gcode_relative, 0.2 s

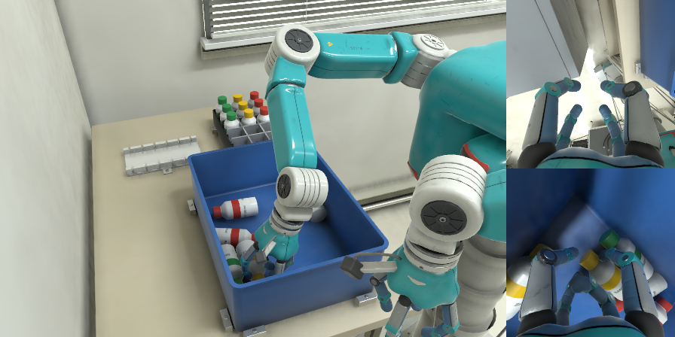R 547 -146 43, 33 -8 -94, -23 -97 0, 1, tips 0 -31 123, 25 0 123, 0 -17 79, -25 0 123. L 482 123 200, -1 1 -100, 27 -96 -1, 43, tips 0 28 123, 28 0 123, 0 -28 123, -28 0 123. Base. Camera 818 296 693, -40 -69 -60, -86 50 -1

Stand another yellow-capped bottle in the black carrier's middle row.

T1 G91 G1 X3.0 Y0.2 Z-8.5
T2 G91 G1 X0.0 Y0.0 Z0.0 A0.0 B0.0 C0.0 S42.3
